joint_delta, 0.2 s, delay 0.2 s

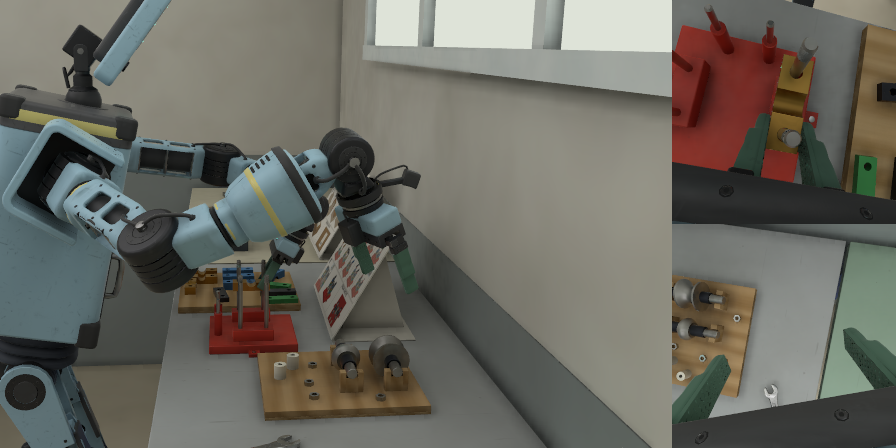R joints 70 69 -24 76 76 -99 -17, 491 -589 300, 38 10 -92, 26 -97 0, 110. L joints 95 8 -98 70 -69 97 -127, 415 31 110, -49 7 -87, 14 99 0, 28. Torso joints 501. Base. Camera 70 -1742 648, 27 94 -22, 96 -27 3

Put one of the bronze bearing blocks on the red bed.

R499500500501500500500500 L455484481460469471471488 B500500500
